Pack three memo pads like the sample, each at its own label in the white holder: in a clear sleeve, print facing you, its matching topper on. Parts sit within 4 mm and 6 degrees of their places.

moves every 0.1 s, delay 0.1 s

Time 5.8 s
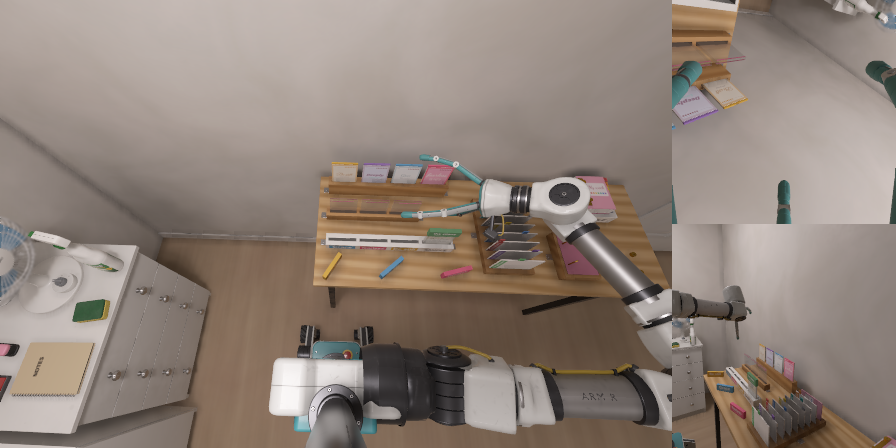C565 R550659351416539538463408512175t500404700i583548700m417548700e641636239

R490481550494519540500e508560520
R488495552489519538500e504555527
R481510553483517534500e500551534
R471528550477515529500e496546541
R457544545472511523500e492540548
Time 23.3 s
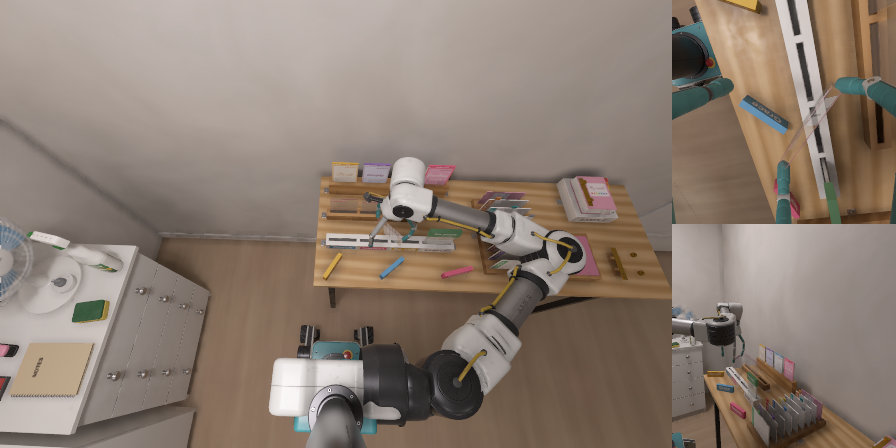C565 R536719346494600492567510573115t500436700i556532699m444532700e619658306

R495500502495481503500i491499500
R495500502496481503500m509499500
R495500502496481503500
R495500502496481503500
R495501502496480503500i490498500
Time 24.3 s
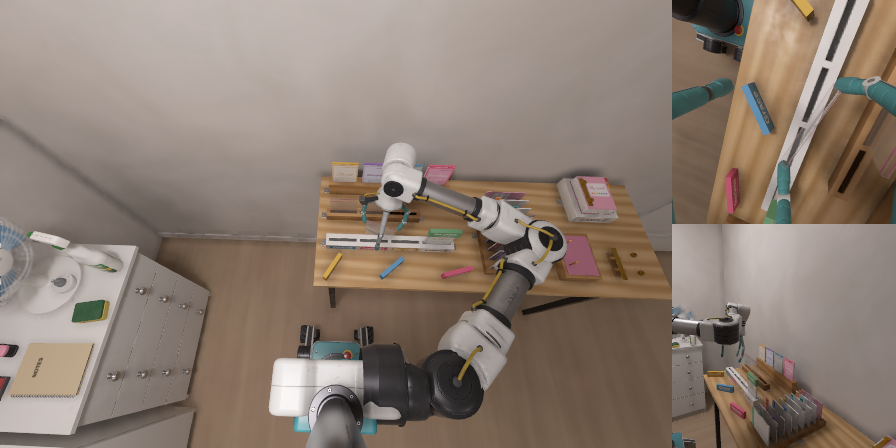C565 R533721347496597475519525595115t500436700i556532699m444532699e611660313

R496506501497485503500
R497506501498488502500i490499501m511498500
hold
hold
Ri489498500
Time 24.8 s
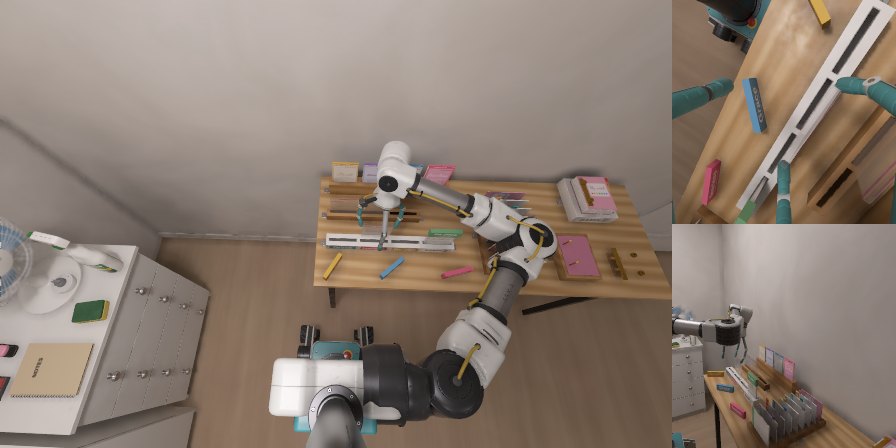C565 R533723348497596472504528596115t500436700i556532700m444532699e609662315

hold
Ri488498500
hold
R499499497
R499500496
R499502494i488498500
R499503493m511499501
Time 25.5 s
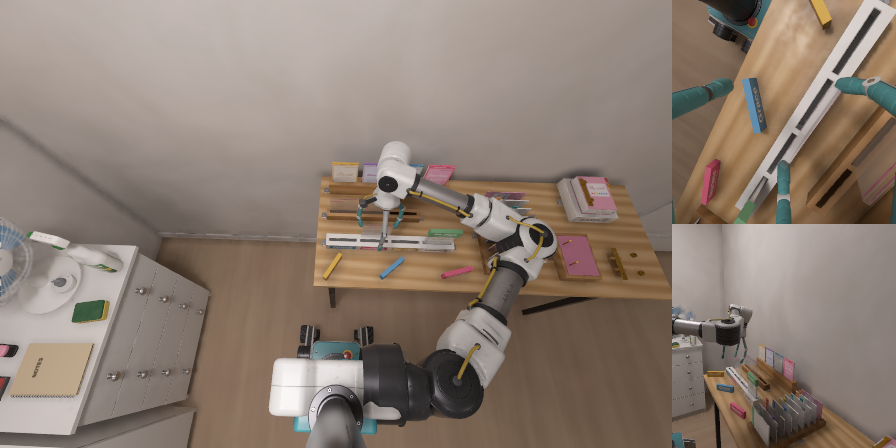C565 R533723347497596472504528596115t500436700i556532699m444532699e609662315

R499503493
R499502493i488498500m512498501
R499501495
R499501496
Ri488498500
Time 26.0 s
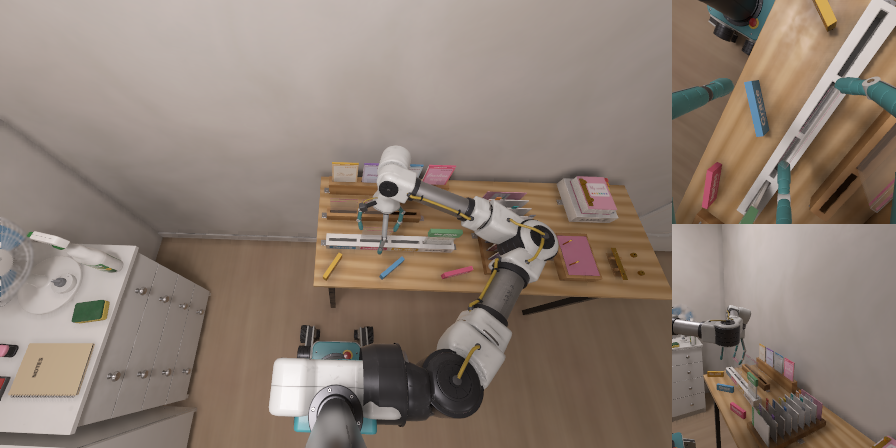C565 R533725345497596472504528596115t500436700i556532699m444532700e610663314

Rm513498500
hold
Rm513497500
hold
hold
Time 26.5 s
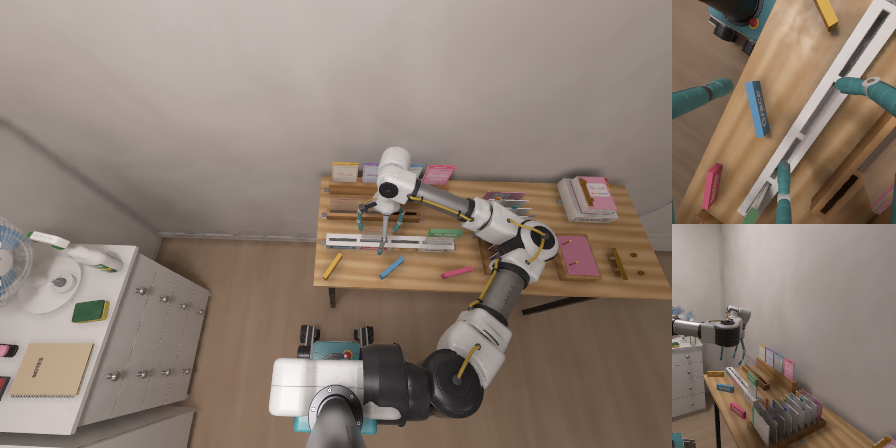C565 R533725345497596472504528596115t500436700i556532699m444532700e610663314

R499499498i487498501
Rm513497500
R499501498500499499500
hold
R499503499i487498500m513497500
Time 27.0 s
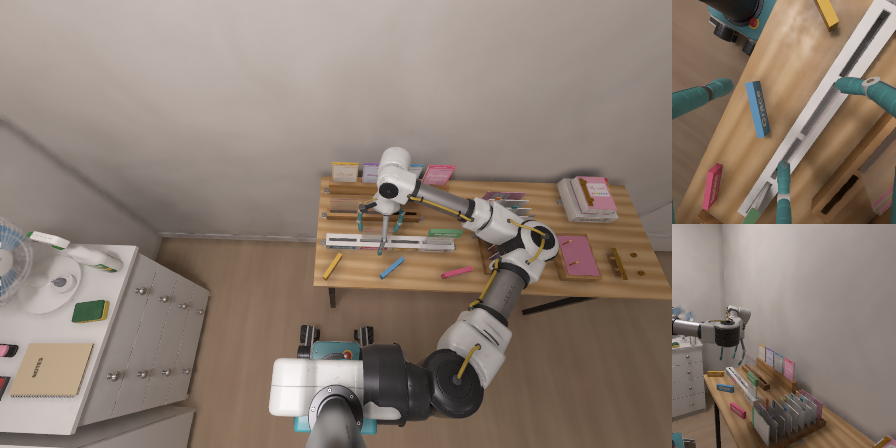C565 R533725345497596472503528596115t500436700i556532700m444532700e610663314

R499503499
R499504499i486497500
R499504500499500500500
R499504501498500500500m514498500
R499504503497500500500
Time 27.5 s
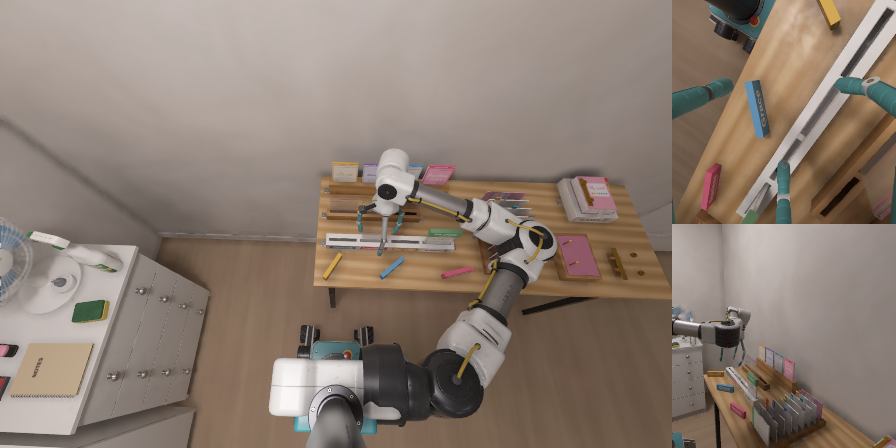C565 R533727345498596471503529596115t500436700i556532700m444532700e610664314

R499504504496500500500
R499504505496500500500
R499504505496500500500
R499503505496500501500i486498499m514498499
R499503504497500501500
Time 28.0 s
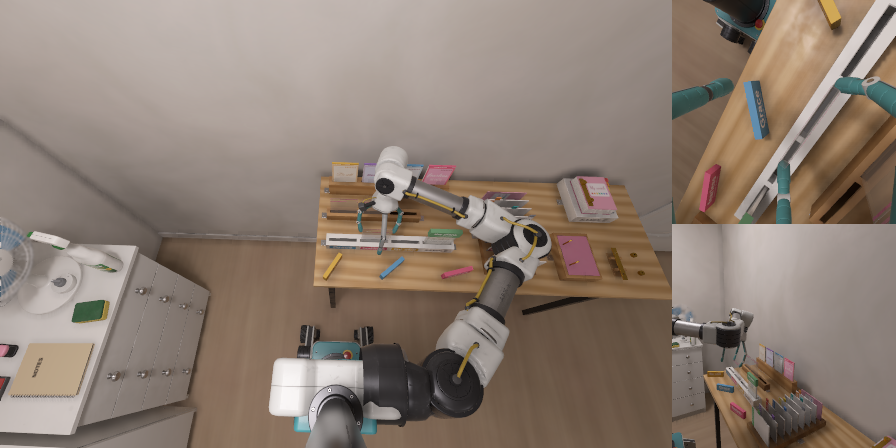C565 R533729346498594466503534594115t500436700i556532700m444532700e607666316

R499504502498500500500e499499501
R499505500i485498500
R498505499m514498500
R498505499
R499505499m515498501
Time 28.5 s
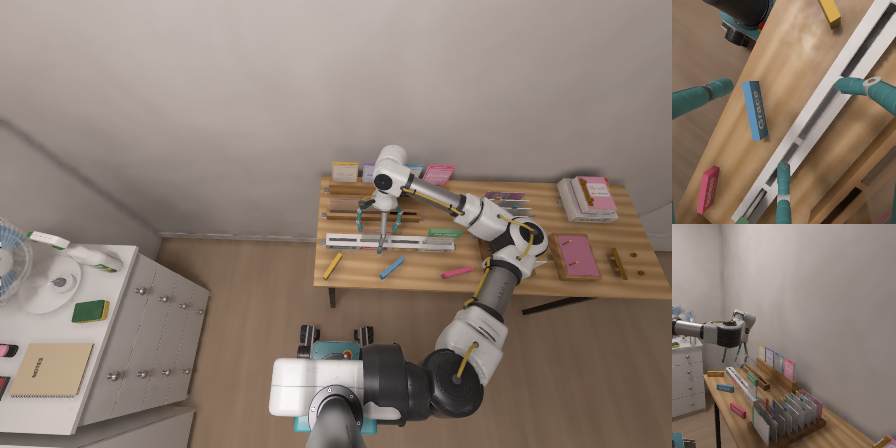C565 R533731347497593463503537593115t500436700i556532699m444532699e606666316

hold
hold
R499500499i485497501
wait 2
Rt500495500i489500501m510500501
Rt500491500i494503502m506503502
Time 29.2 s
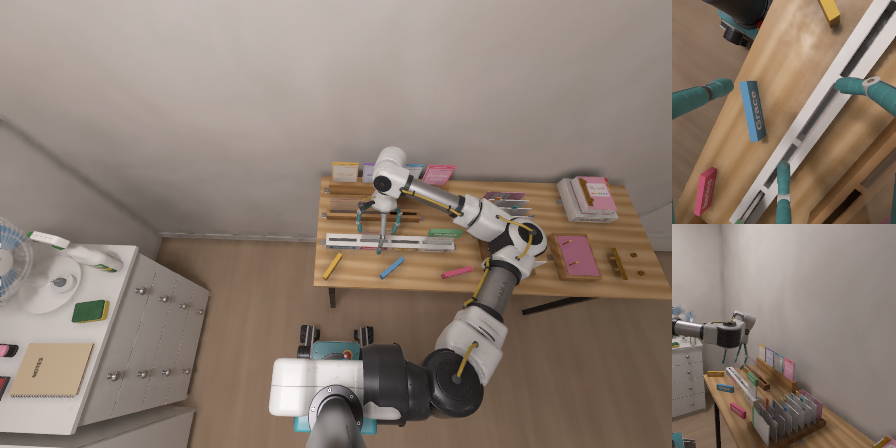C565 R533732347497593464503536593116t500435700i556532699m444532699e607666316

Ri495504502m505504502
Ri497504501m504504501
Ri498503501m503502501
Ri499502500m501502500
R499497499i500501500m500501500
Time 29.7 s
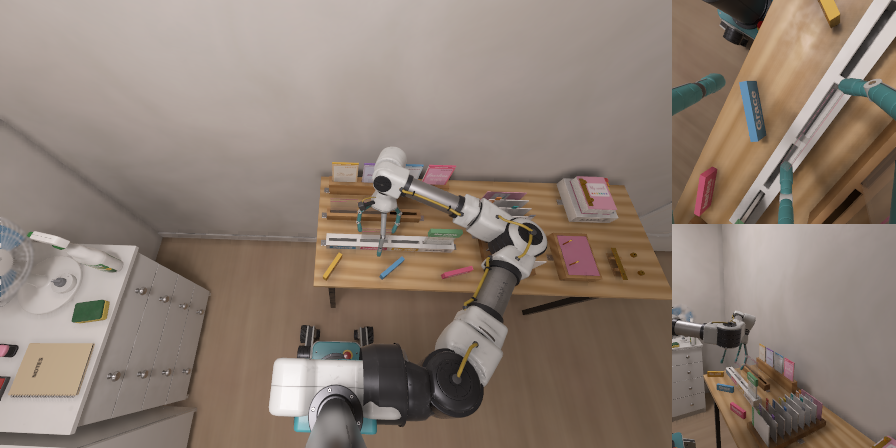C565 R533732347497593464503536593125t500428700i557537701m443537701e607666316

R499492499i501500500m499501500
R499485499i502500499m498500499
R499479499i503500499m497500499
R501476501i504500499m496499499e504481499
R505476505m496499500e503476500
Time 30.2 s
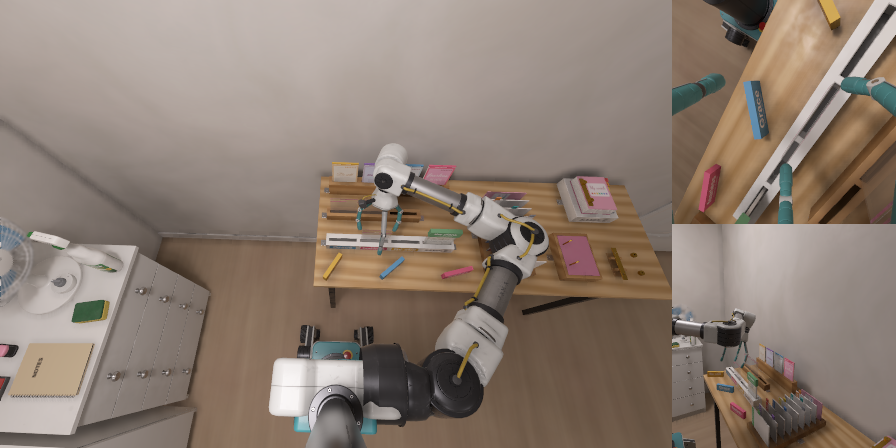C565 R533727347497593464503537593130t500428700i560537700m440537700e607664317

R514477514501500500500t500504500i497496500m503496500e505477498
R524479525503500500500t500510500i491494500m509494500e505477497
R534481536505500500500t500511500i491494500m509495500e507476495
R541483543506500499500t500511500i490494500m510495500e506480495
R545486546507500499500t500511500i490494500m510494500e505487496
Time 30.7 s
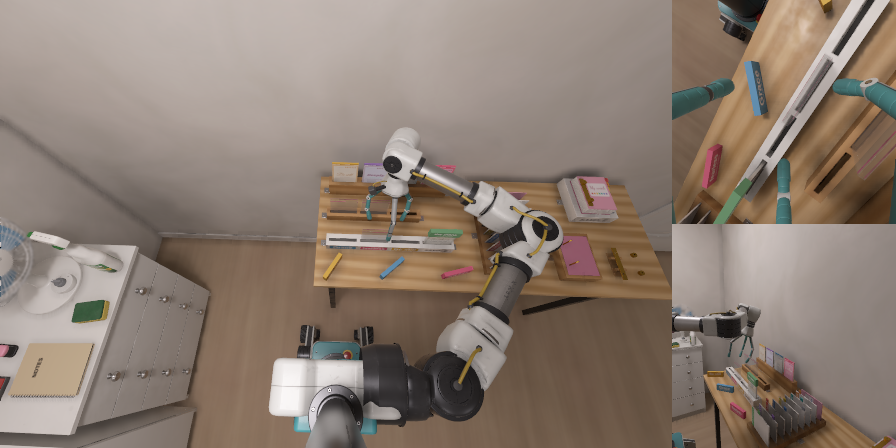C565 R543719358497594467503533594106t500440700i551530700m448530700e609653316

R546488547508500499500t500511500i490494500m510494500e505492495
R547488547509500499500t500512500i490494500m510494500
R547488547510500498500t500512500i490494500m510494500
R547488547510500498500t500512500i490494500m510494500
R547489547510500498500t500512500i489494500m511494500
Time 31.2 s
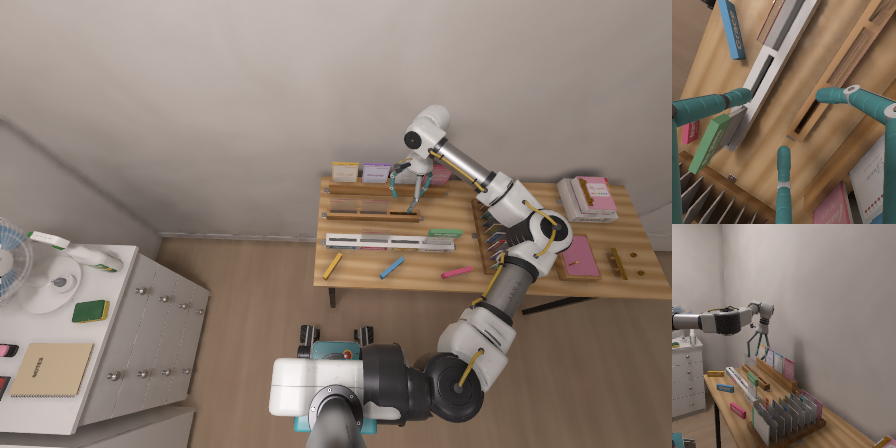C565 R562715379498598478503522598067t500460700i534520700m465520700e609651315

R547489547510499498500t500512500i489494500m511494500
R547488547510499498500t500513500i489494500m511494500
R546488547509499498500t500513500i489493500m511494500
R545489547508500499500t500504499i496497499m505497499e482493514
R542491544507500499500t500506498i492495497m509495497
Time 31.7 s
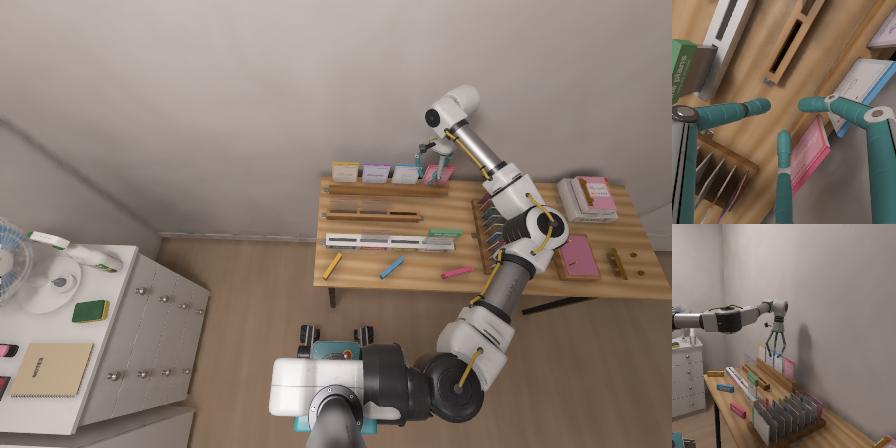C565 R579712397499599489502511599030t500479700i519511700m481511700e607650316

R537494539t500501500i499500500m501499500
R530498531t500505499i495497499m504497499
R521504521502500499500t500504499i495497499m504498499
R512507512t500499500i500500501m500500501
Rt500502500i497499500m504498500
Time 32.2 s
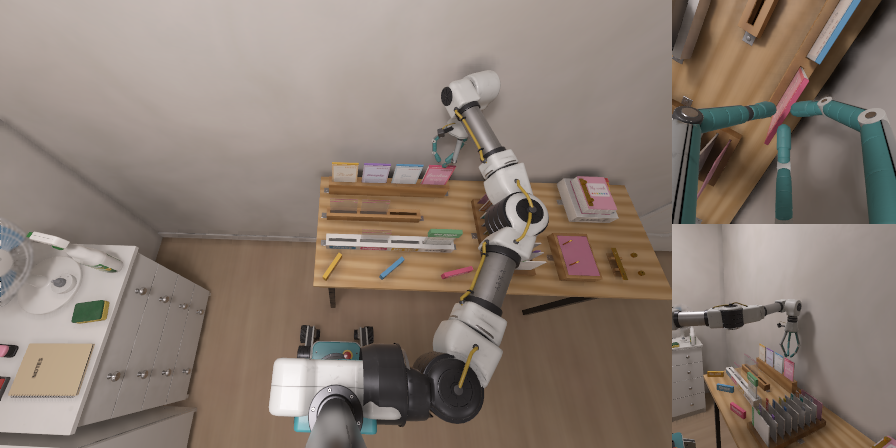C565 R592711411499600494503506600016t500484698i512507698m487507698e597648323

Rt500498501i504502501m497502501
hold
R499499498
Rt500499501i501501501
R499500498
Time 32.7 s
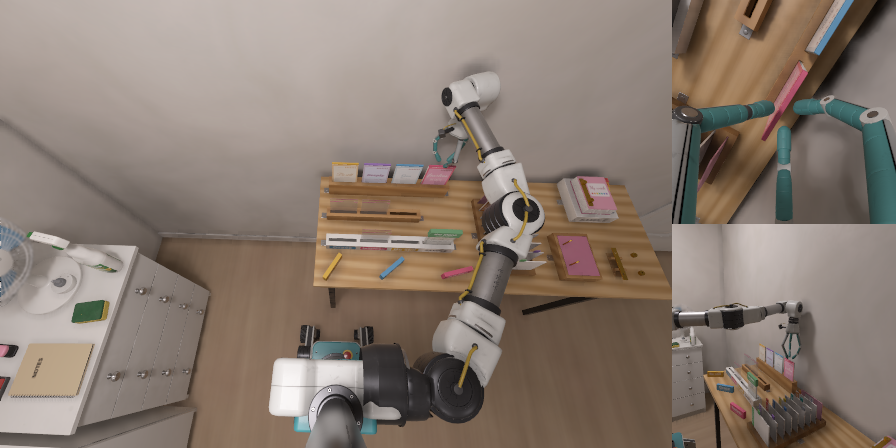C565 R593712413500600494503506600023t500482699i516509699m484509699e596648324

R498506499
R498514499
R498518499
R499518498
R499512498
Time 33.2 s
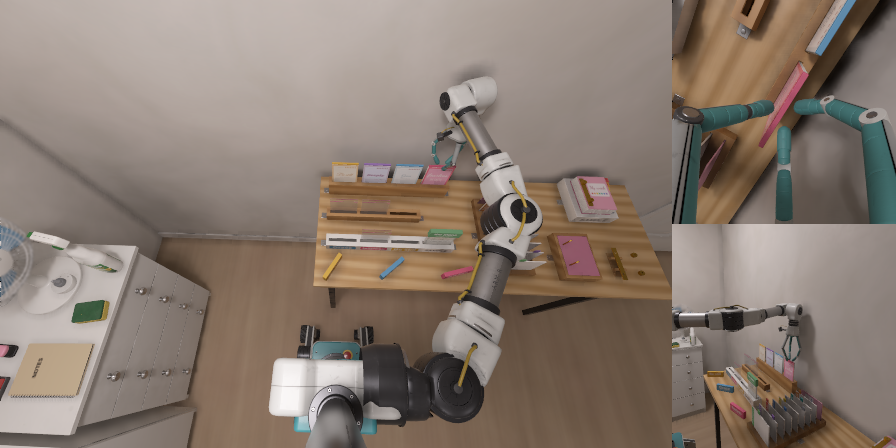C565 R593717413500600494503506600024t500482700i516509700m484509699e596650324

hold
hold
Rt500503500i498498500m501499501
Rt500506500i495497500m503498501
Rt500506500m504498500
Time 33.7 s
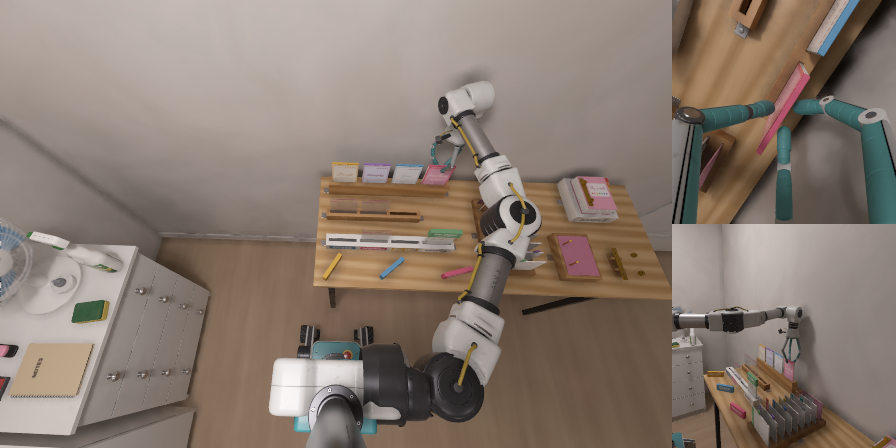C565 R593720413500600495503505600019t500485700i514508700m485509700e596652324

Rt500506500i495497500m505497500
Rt500506500i495497500m505497500
Rt500506500i495497500m505497500
Rt500500499i500500499m505497499
Rt500500499m506496499
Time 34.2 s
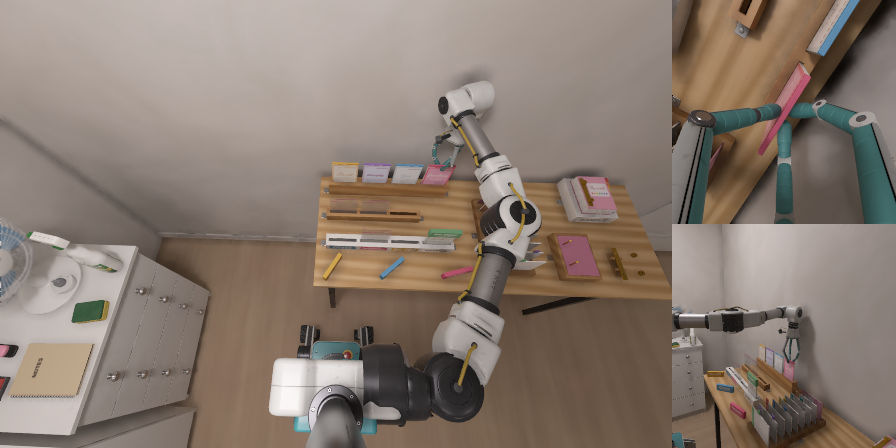C565 R593720413500600495503505600008t500490701i509506700m491506700e596652324

hold
Rt500505499i496497499m503497499
Rt500512496i487492496m510493495
Rt500518493i481488492m517488491
R499497498t500520492i482487491m520486489
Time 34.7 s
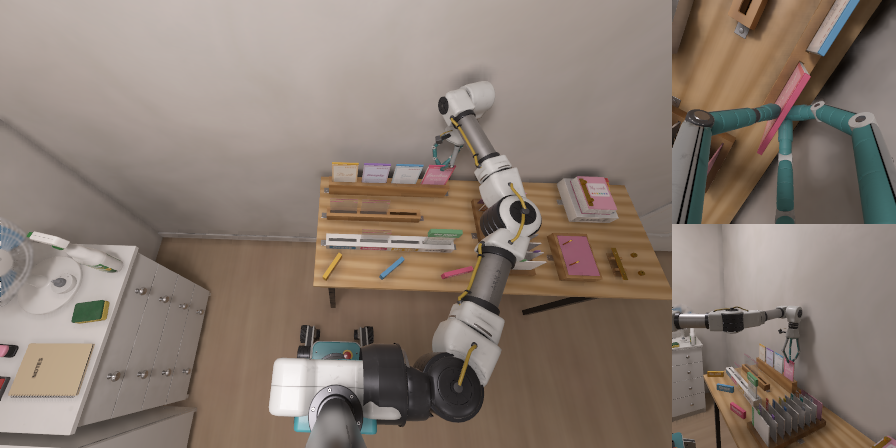C565 R593720413500600495503506600002t500491699i505505698m495505699e596652324

R499487498i481487490m521486489
R498475498
R498463498
R495458496e493480502
R486460488e504481497
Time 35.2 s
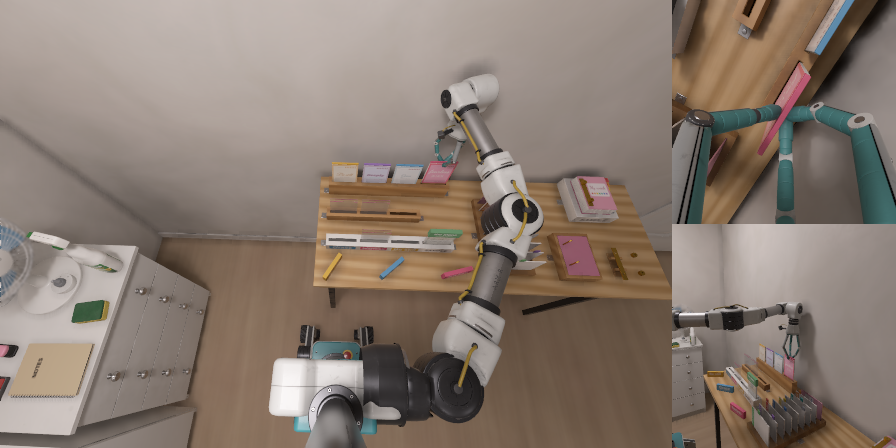C565 R593711413500600495503505600001t500491699i504505698m496505699e596648324

R475466478
R462475466
R453481458
R445486453500500500500
R442489451e523499481
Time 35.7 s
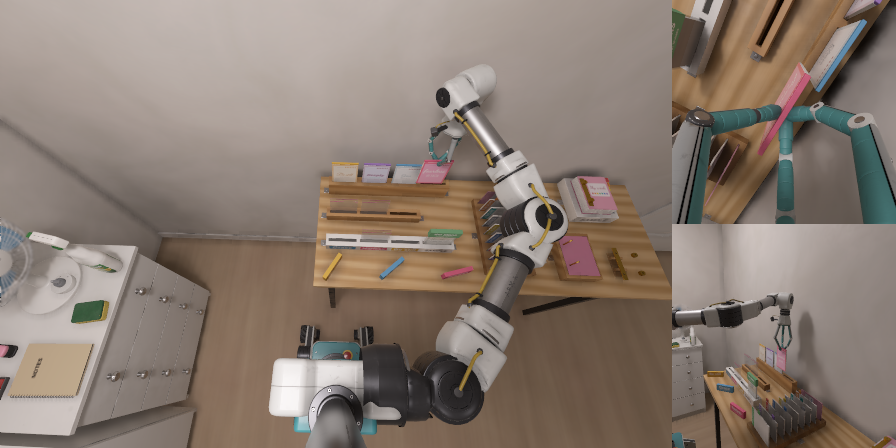C565 R579700401500600495503505600001t500491699i504505698m496505699e605644317

R441491450
R441492450
R441493449
R441494450
R442495450e502496499
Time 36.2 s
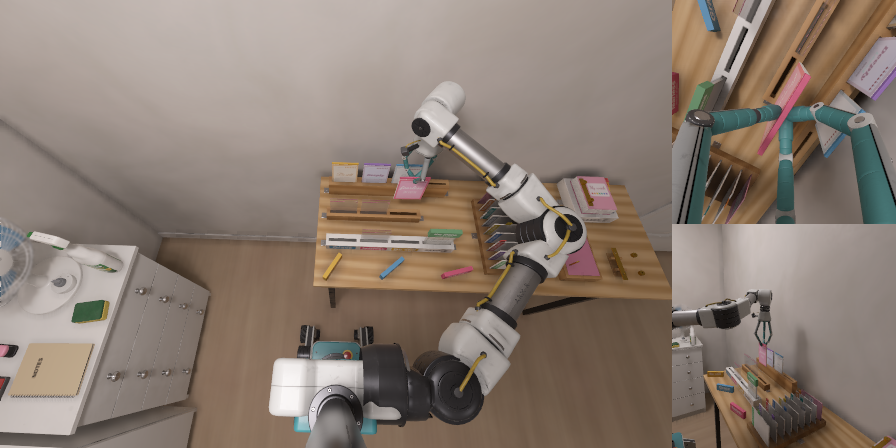C565 R556698381501600496503504600001t500491699i504505698m496505699e611644313

R443496451
R447498455
R454500461
R464503470
R475505478
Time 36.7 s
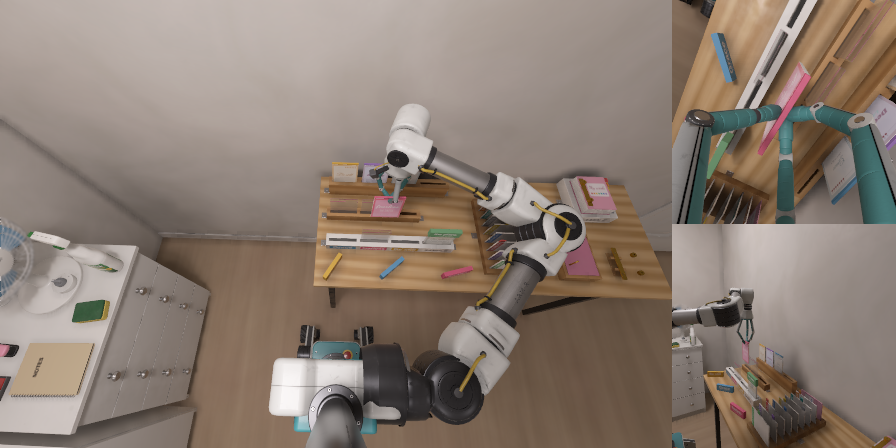C565 R537698364500600495503505600001t500491699i504505698m496505699e609642314

R485505487
hold
R497500497
hold
hold
Rm519485490
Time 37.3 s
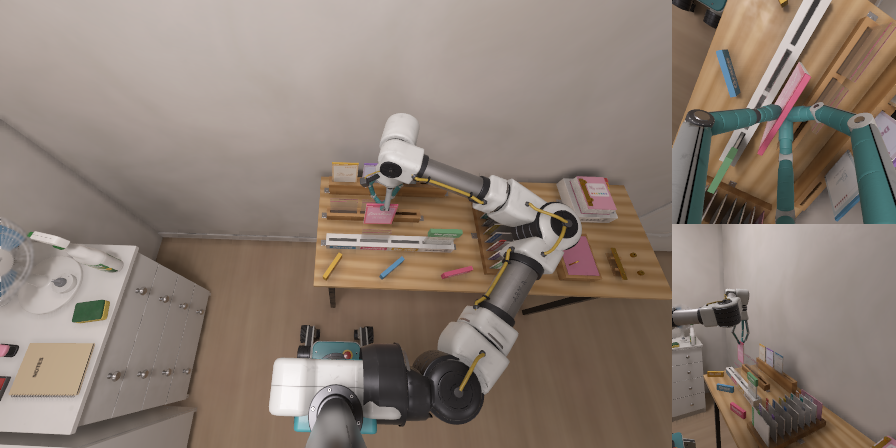C565 R533700361500600495503505600001t500491699i504505698m496505699e608643315

R499499498
R499499496
R498499493m520486489
R498499492
R498499491
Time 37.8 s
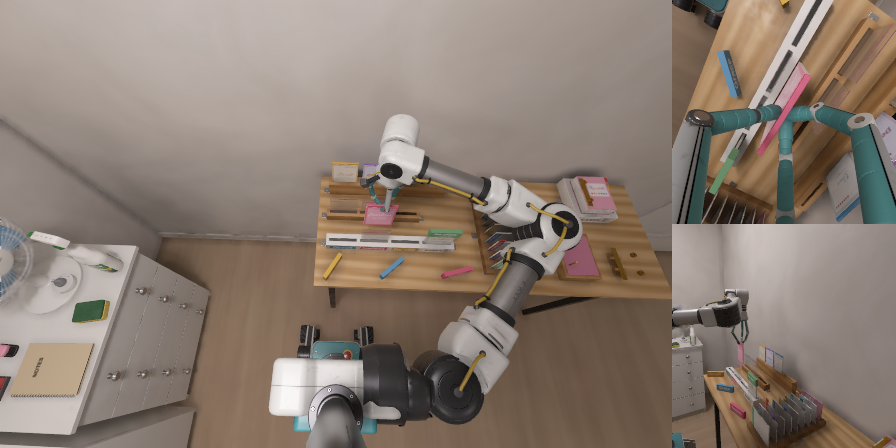C565 R533700360500600495503505600001t500491699i504505698m496505699e609643315

R498499492
R499499491500501500500
R499500491
R499500492
R499500493
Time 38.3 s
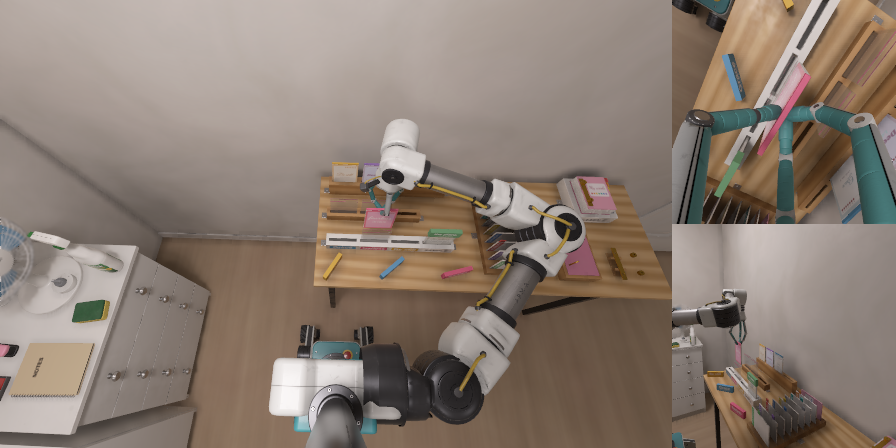C565 R533700357500600495504505600001t500491699i504505698m496505699e610643314

R498499493
R498499494
R499499494
R499501496
R499502497
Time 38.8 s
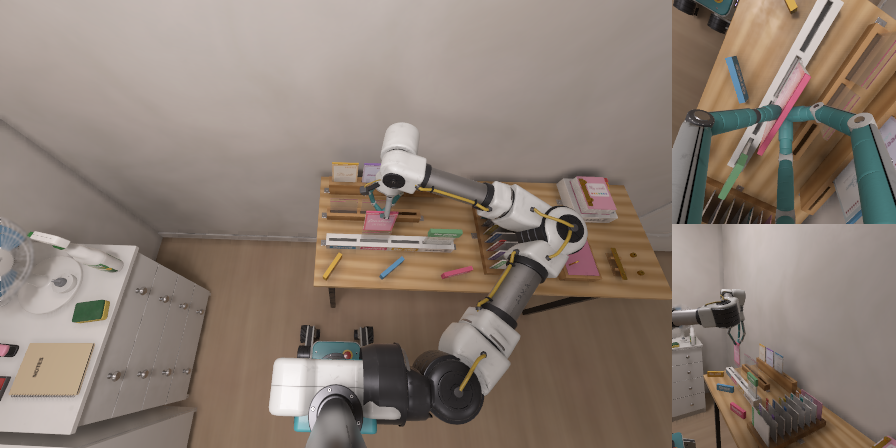C565 R533701355500600495504505600001t500491699i504505698m496505699e611643313

R499503498
R499504499
R499504499
R498504499
R498503499
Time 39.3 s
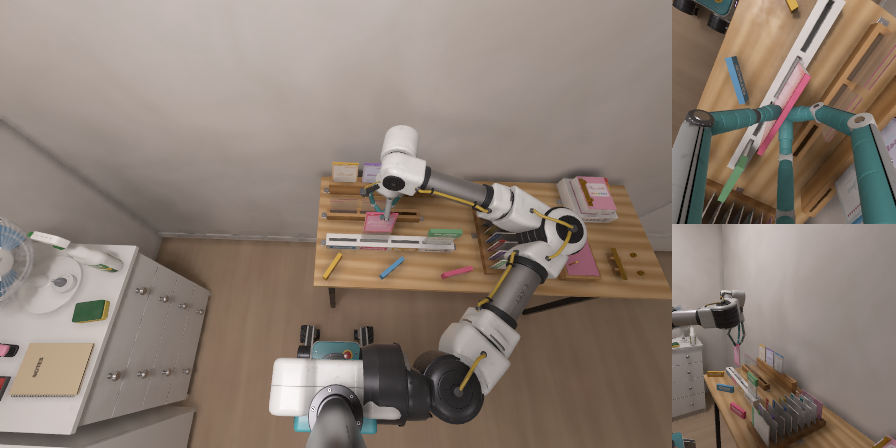C565 R533702355500600495504505600001t500491699i504505698m496505699e611644313

hold
hold
hold
R499510499
R499523499e505510497
R499539499e506519497
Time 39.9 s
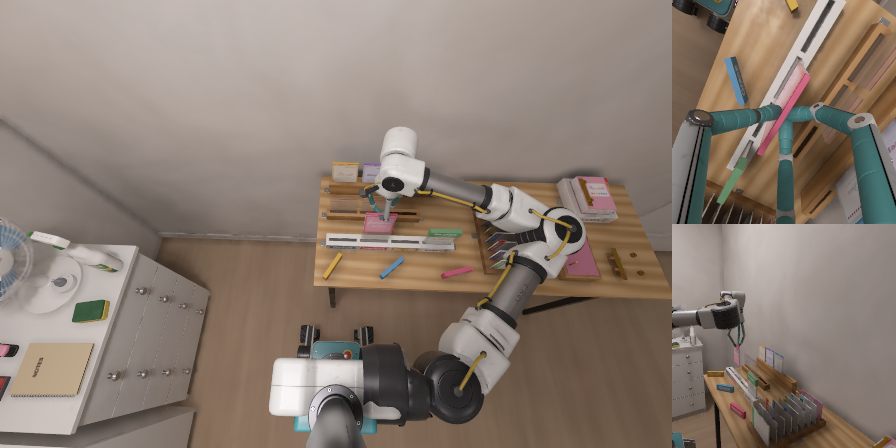C565 R533705355500600495504505600001t500491699i504505698m496505699e611646313

R499548499e507521496
R499550499
R499547499501500501500
R499538498
R499530498
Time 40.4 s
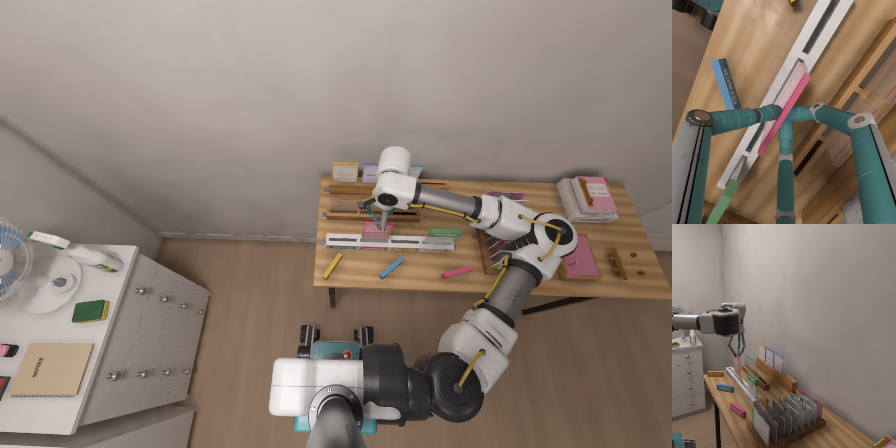C565 R533723355499600495504505600001t500491699i504505698m496505699e613654312

R499521499
R499515499t500514494i486490493m515489492
R499509499t500505498i495497498m505496498
Rt500499500i501500500m499500500
Rt500499500i501501500m499501500
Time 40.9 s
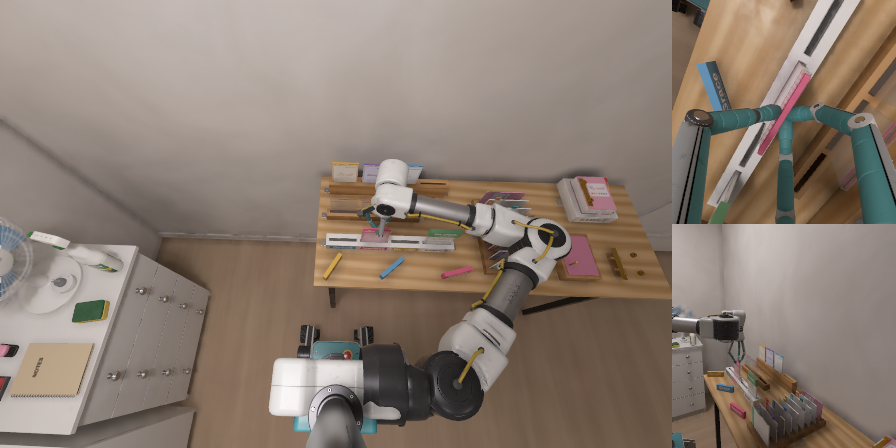C565 R533731354499600495504505600002t500490699i505505698m496505699e613658312

Rt500499500i501501500m498501500
Rt500499500i502501500m497502501
Rt500495500i505503500m492504501
Rt500492500i509504501m488506501
Rt500495500i510504502m486506502
Ri510503502m487504502
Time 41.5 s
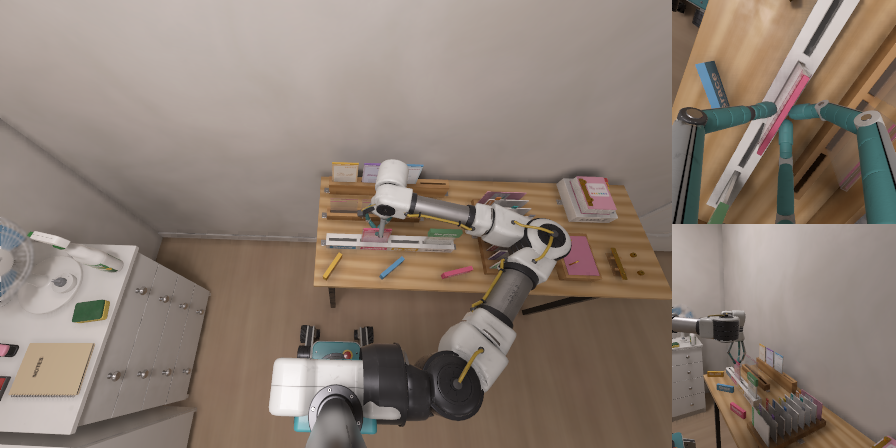C565 R533731355499600496504505600014t500483700i510508698m491508698e613658312

R499498499t500498500i508503501m494502501
R499489499t500493500i506503500m496502500
R501479498t500494500i503502500m498501500
R510474495i501501500m499501500
R522475490500499499500
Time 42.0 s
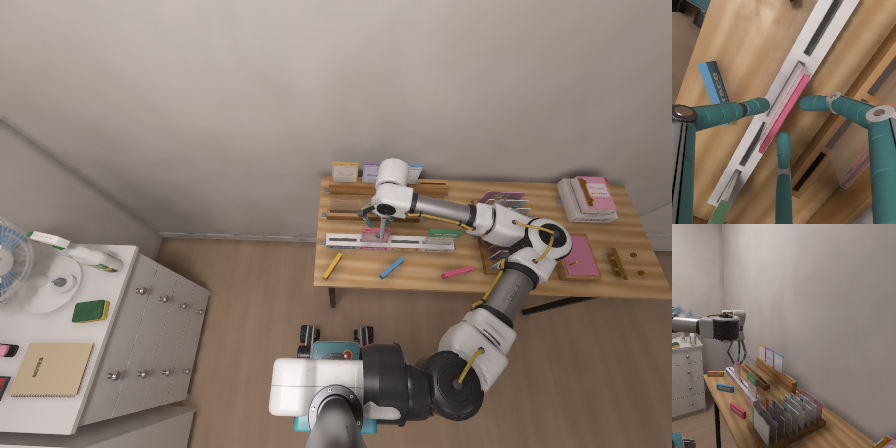C565 R533728354499600496504505600038t500475700i522512700m478513700e614656311

R538482484499497499500
R552489478499495499500
R561498475499494500500e542498447
R565505473500493500500
R565513473499492500500
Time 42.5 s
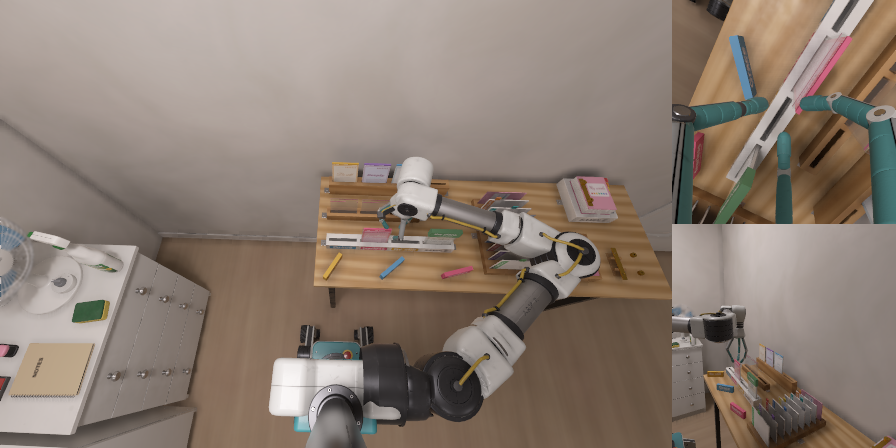C565 R551723348499600495498505600038t500475700i522513700m478513700e627654295

R564519474499491499500
R563525475499491499500
R562527475499490499500
R561529475499491499500
R560530475499491499500
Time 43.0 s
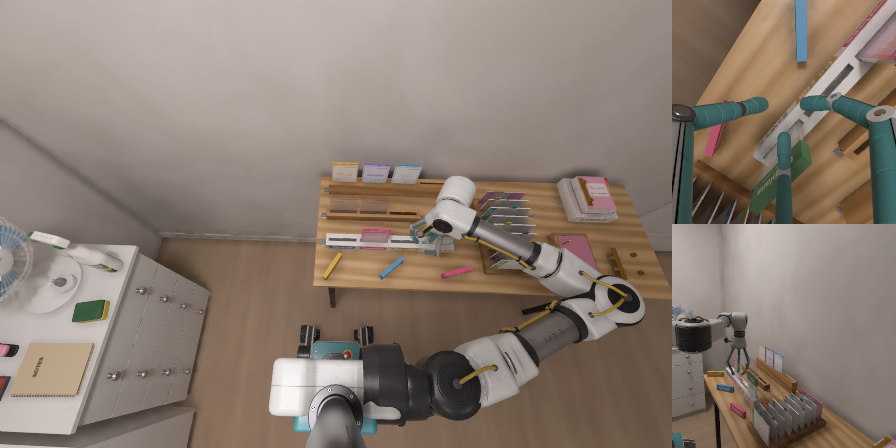C565 R577732338500600494486506599038t500475700i522513700m478513700e638657272

R559531475500492499500
R558531476500493499500
R552529478500495499500
R543527482500497499500
R530524487
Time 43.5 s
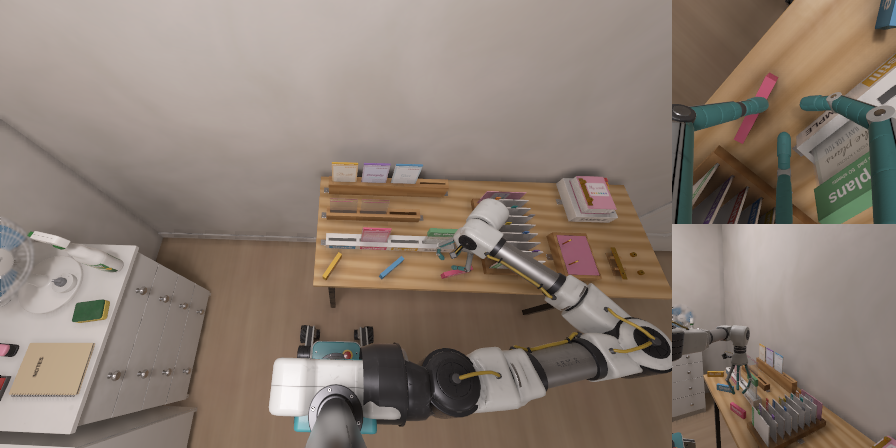C565 R598743330501600493477507597038t500475700i522513700m478513700e642658256

R519520492
R509513495
hold
hold
hold
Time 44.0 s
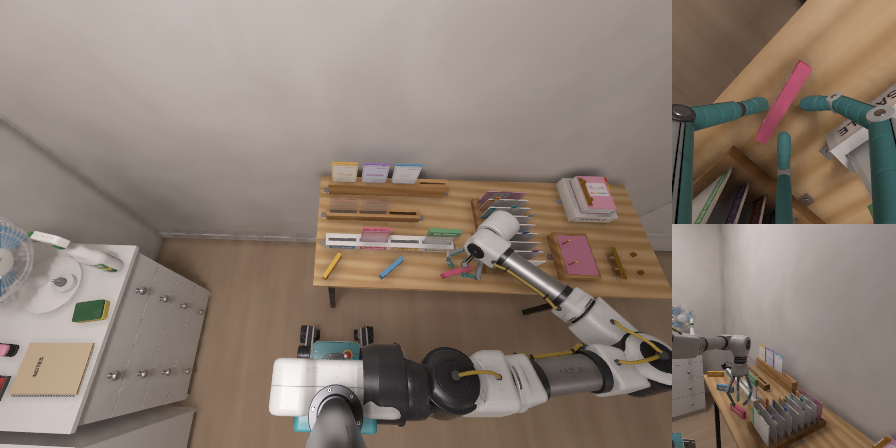C565 R607751327502600493476507597038t500475700i522513700m478513700e643658250

hold
R498508499
R498518499
R499524499
R499523499
R499515499
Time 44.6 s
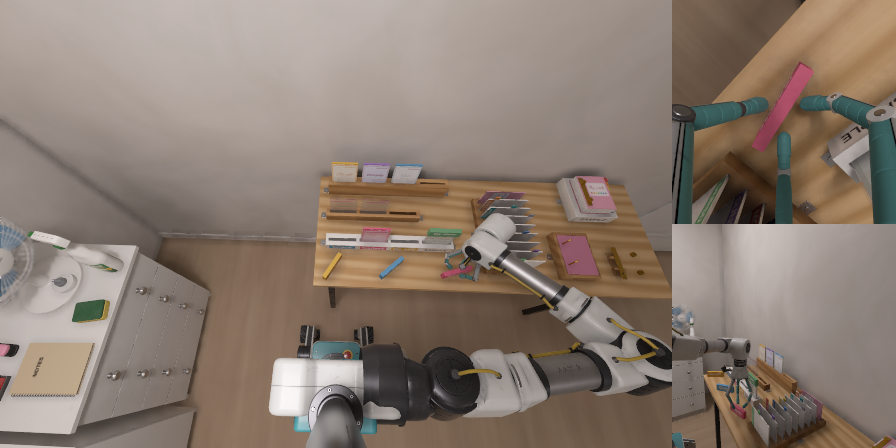C565 R607757327502600493476507597038t500475700i522513700m478513700e643659252

hold
R499502499
Rt500503500i497498500m503498500
Rt500509500i492496500m508495500
Rt500512500i489494500m511494500
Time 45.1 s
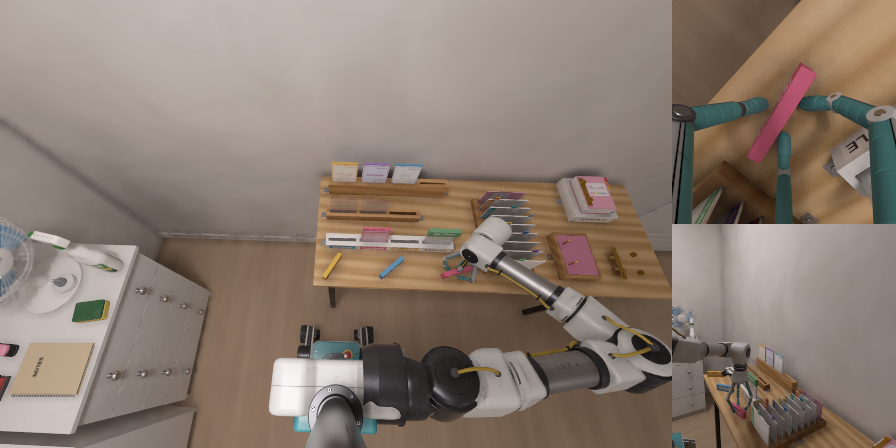C565 R607760327502600493476507597034t500477700i520512700m480512700e643659252

Rt500505499i494497498m506497498
Rt500507497i490494496m510494496
Rt500510495i487492494m512492494
R499497499t500510497i489492496
R498487499t500511497m508493497
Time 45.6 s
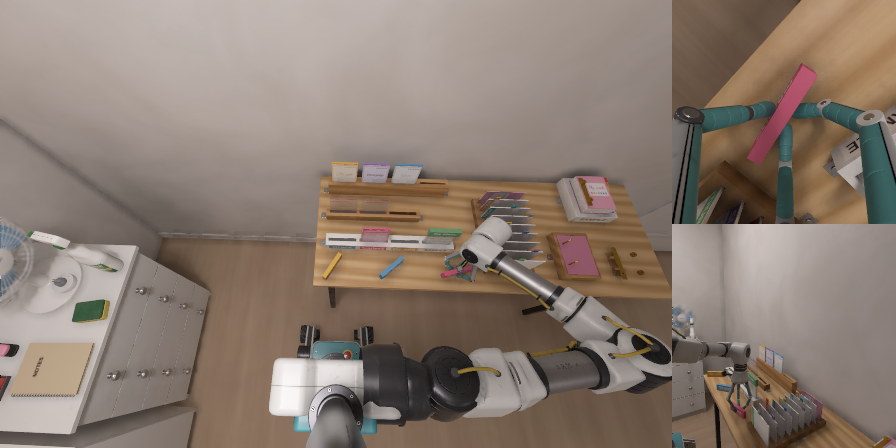C565 R607760327502600493476507597013t500484698i508508697m492508697e643659252

R495476501
R485465504500501500500
R474461509500502500500
R460462514500504500500
R450466518500505500500e495499535
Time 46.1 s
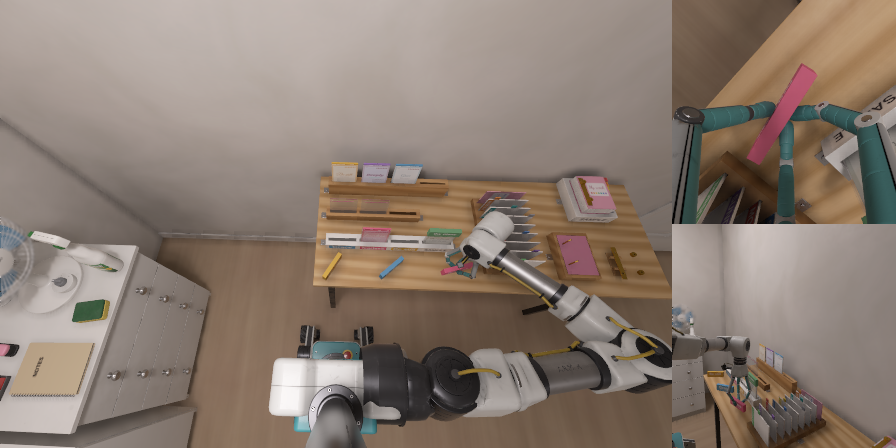C565 R602750329501600494477507597012t500484699i507508697m493508697e642658255

R442470520500506500500e492498544
R439472521500507500500
R438473522500508500500
R437473522500509500500
R437473521500509500500
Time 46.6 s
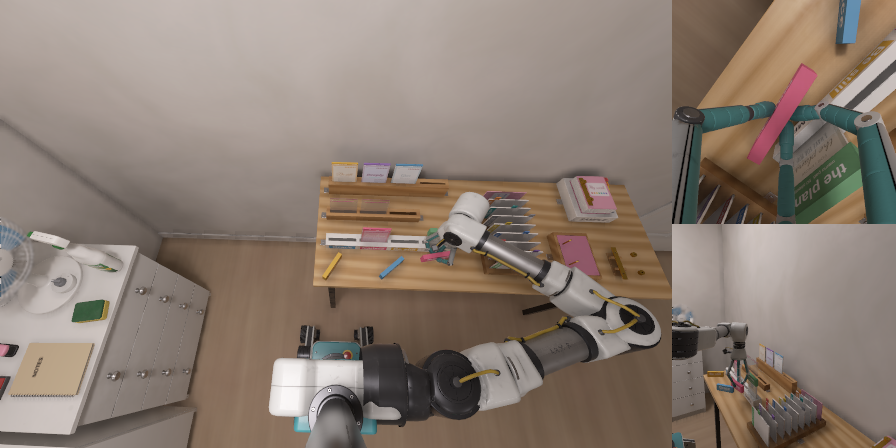C565 R582739336501600494485507599012t500484699i507508697m493508697e639658270

R437473522500508500500
R437474522500508501500
R437474521500508501500
R438474521500507501500e468491549
R440475520500506500500e464489548
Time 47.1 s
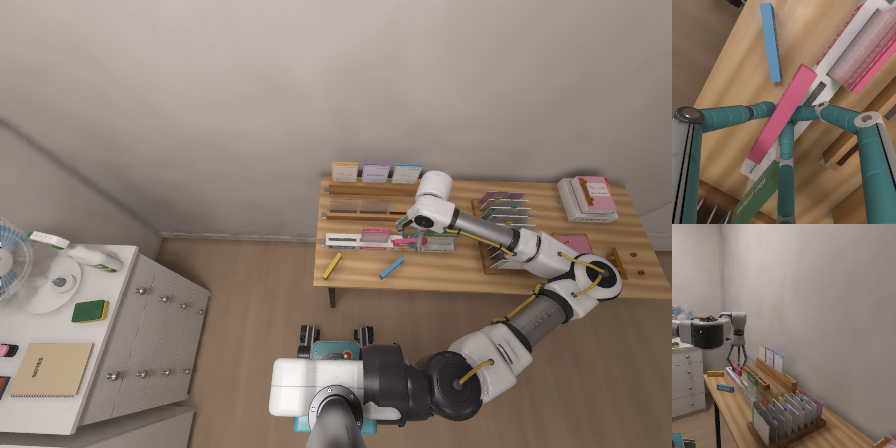C565 R554728345500600493498507600012t500484699i507508697m493508697e626656297

R446478518500504500500
R453482516501503500500
R463488512
R473493508
R484496504
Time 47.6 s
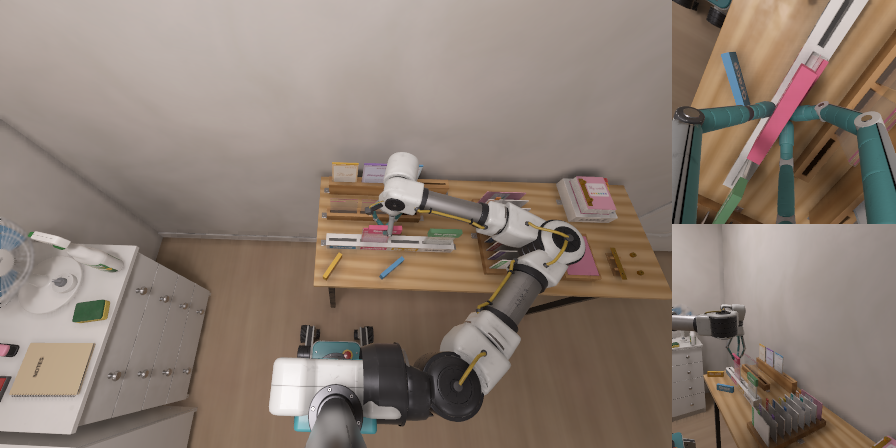C565 R535721352500600493503507600012t500484699i507508697m493508697e613653312

hold
hold
hold
R499499500
R499500501
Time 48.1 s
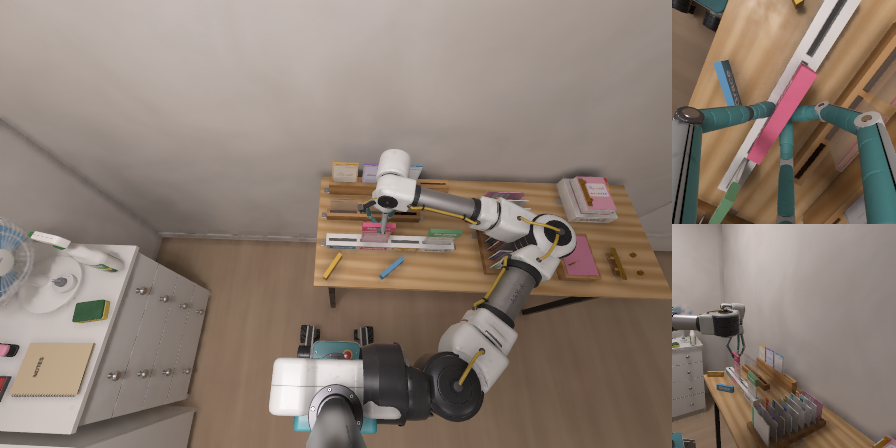C565 R533721353500600494503506600012t500484699i507508697m493508697e612653313

R499502503499500500500
R499503504498500500500
R499504504
R499504504498500500500
R499504503
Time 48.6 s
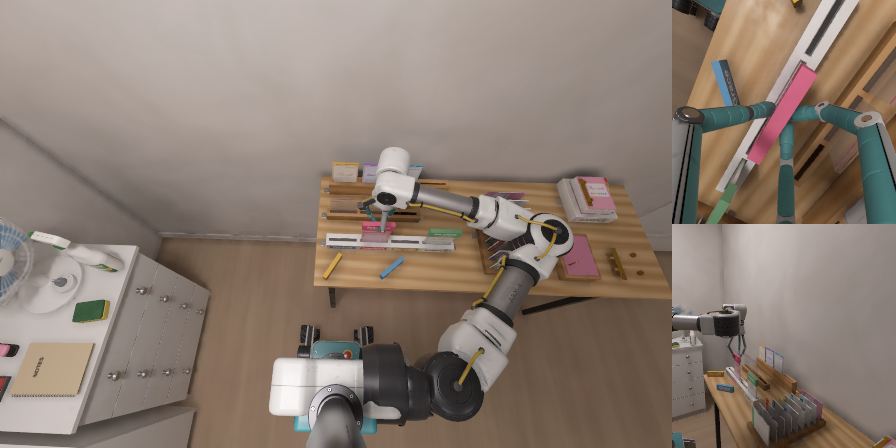C565 R533722355500600492503508600012t500484699i507508697m493508697e611654313

R499505501
R499505500
R499506499
R499505499
R499506499
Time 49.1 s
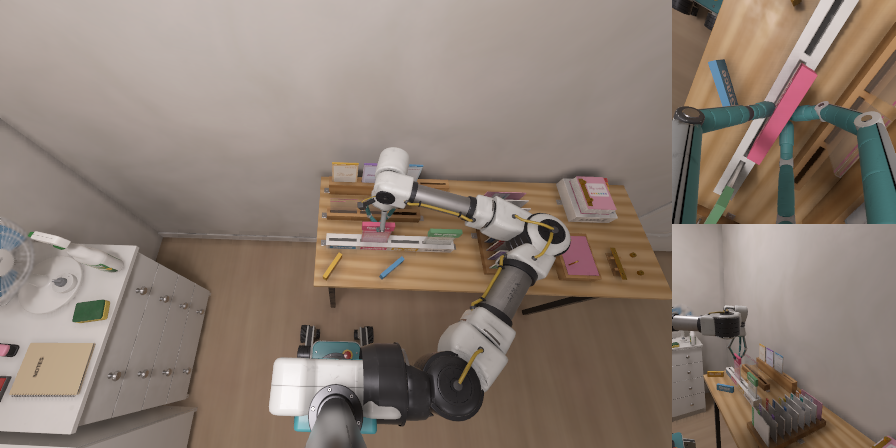C565 R533725355500600491503509600012t500484699i507508697m493508697e611655314

R499506499
R499506499
R499506499
R499505499
R499505499
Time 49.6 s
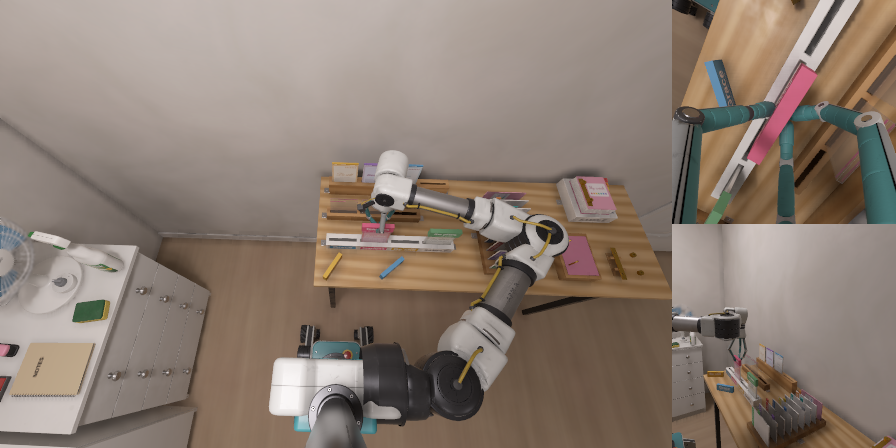C565 R533728355500600491503509600012t500484699i507508697m493508697e611657314

R499505499
R499506499
R499506499
R499506499
R499505499
